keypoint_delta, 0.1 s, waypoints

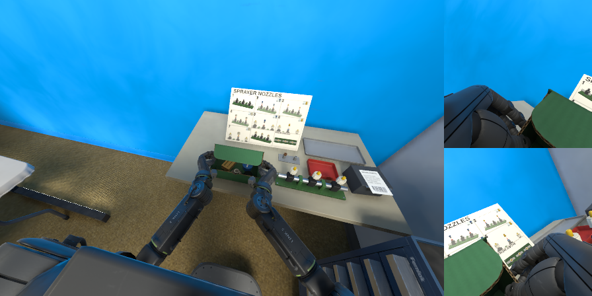R 172 519 388, -22 30 93, 94 -18 28, 2, tips 12 33 105, 19 50 107, 3 46 105, -10 47 102, -24 41 92. L -34 518 436, 61 29 74, 72 18 -67, 3, tips 11 -33 105, 19 -51 106, 3 -47 106, -11 -45 102, -23 -42 92. Base. Camera 636, 0 73 68, 100 0 0

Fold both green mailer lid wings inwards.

R498514495508492505500494501t501507498i499489497m500498499r500500500l500501500 L502514493494493509500494502t500494498i498510497m500502499r500501500l500500500 B499500500
